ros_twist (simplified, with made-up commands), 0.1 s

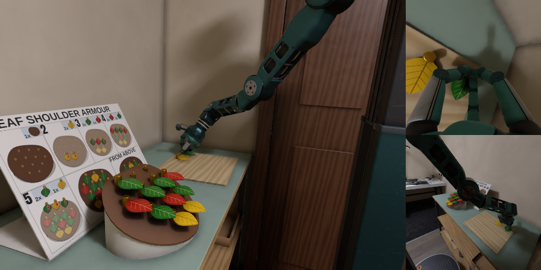R 616 -205 36, 64 -21 -74, 8 -94 33, 4, tips 0 -14 152, 0 0 148, -14 8 152. Base. Camera 99 794 356, 38 -90 -22, -92 -40 5

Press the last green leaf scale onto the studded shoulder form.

twist: {linear: {x: 0.003, y: 0.009, z: 0.047}, angular: {x: 0.00, y: 0.00, z: 0.00}}
gripper: {position: 0.000}
thumb: {thumb_x: 0.000, thumb_y: 0.000, thumb_z: 0.000}
index: {index_x: 0.000, index_y: 0.000, index_z: 0.000}
middle: {middle_x: 0.000, middle_y: 0.000, middle_z: 0.000}
cmd_vel: {linear: {x: 0.000, y: 0.000}, angular: {z: 0.00}}
